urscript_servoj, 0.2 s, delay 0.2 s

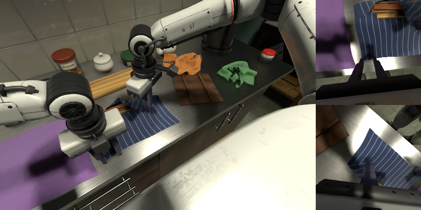R joints 110 39 -121 106 -79 70 33, 444 -190 924, 0 0 -100, -46 89 0, 0. L joints 100 12 -104 109 95 -75 -84, 345 -6 923, 1 0 -100, 0 -100 0, 36. Torso joints 384. Base. Head -32 50. Camera 135 -40 1348, 54 -34 -77, -53 -85 0
servoj([1.9216, 0.6883, -2.1060, 1.8488, -1.3795, 1.2157, 0.5698]) # right
rq_move(255) # right
servoj([1.7437, 0.2027, -1.8204, 1.9102, 1.6574, -1.3142, -1.4649]) # left
rq_move(184) # left
set_torso([0.384])
set_base([0.000, 0.000, 0.0000])
set_head([-0.5602, 0.8736])

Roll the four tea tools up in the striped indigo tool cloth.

servoj([1.9122, 0.7506, -2.0983, 1.8503, -1.3998, 1.2342, 0.2756]) # right
servoj([1.7394, 0.2008, -1.8245, 1.9062, 1.6566, -1.3130, -1.4681]) # left
set_base([0.000, 0.000, 0.0001])
set_head([-0.5580, 0.8729])
